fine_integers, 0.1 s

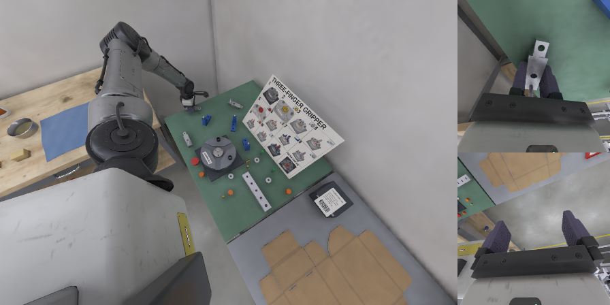R 319 -408 546, 0 0 -100, 0 -100 0, 94. L 184 727 24, -1 1 -100, -38 -92 0, 26. Base. Head 70 66. Camera 180 56 767, 14 38 -91, 94 -34 0
31851,-40800,54620,-31406,-1,-7,9400,18366,72745,2413,-30774,6102,104,2583,0,0,0,12216,11512

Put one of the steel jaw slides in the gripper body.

31851,-40802,54624,-31407,0,-6,9400,18417,72301,4713,-30747,6236,103,1101,-2,-6,1,12209,11511
